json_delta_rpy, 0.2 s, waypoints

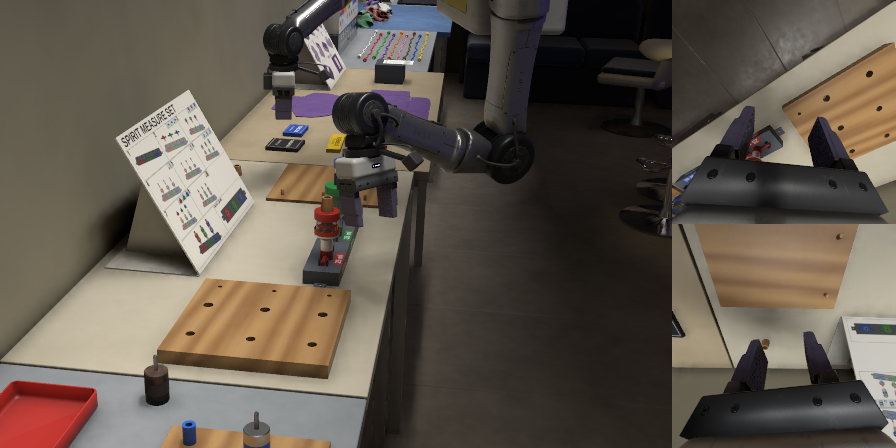R 397 -381 188, 0 0 -100, 5 100 0, 47. L 288 315 179, -11 17 -98, 84 54 0, 67. Base. Camera 517 1694 701, -11 -93 -36, -99 11 2

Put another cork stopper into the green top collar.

{"right": {"position": {"x": -0.4, "y": 1.0, "z": -0.2}}, "left": {"position": {"x": 0.0, "y": 1.0, "z": 0.2}, "rotation": {"roll": 0.1, "pitch": 0.1, "yaw": 0.0}}, "base": {"forward": -8.7, "left": -30.4, "turn_left": 4.3}}
